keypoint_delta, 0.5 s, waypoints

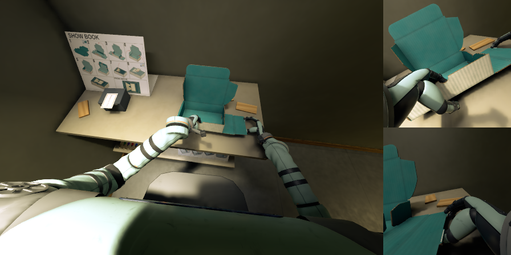R 269 587 337, -70 51 49, 50 -13 86, 45, tips 12 11 105, 18 69 105, 3 69 105. L 29 540 288, 34 94 -4, -10 -1 -100, 35, tips 13 -16 105, 18 -63 106, 3 -65 106. Base. Head 6 56. Camera 602, -1 88 47, 100 1 0

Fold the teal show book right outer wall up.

R500500500498501496502500504t501499500i500500500m500501500 L500467495500501500501498510t500503500i500498500m500499499 B500500500
